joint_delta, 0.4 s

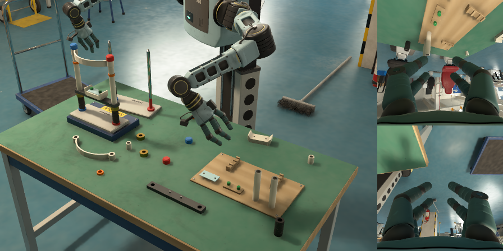R joints 95 61 -119 68 98 -91 78, 433 -494 909, -37 -11 -92, 29 -96 -1, 29, tips 18 -23 131, 19 23 131, -19 23 131, -19 -22 131. L joints 109 76 -129 88 -105 107 -119, 335 572 963, -52 43 -74, -64 -77 0, 44, tips 19 30 131, 19 -30 131, -19 -30 131, -19 29 131. Torso joints 728. Base. Camera 1052 1641 1787, -41 -75 -52, -88 48 0

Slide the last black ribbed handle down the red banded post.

R500499500499500500500501i500500500m500500500r500500500 L499532492494436465427501t500500500i500499500m500500500r500501500 B500500500
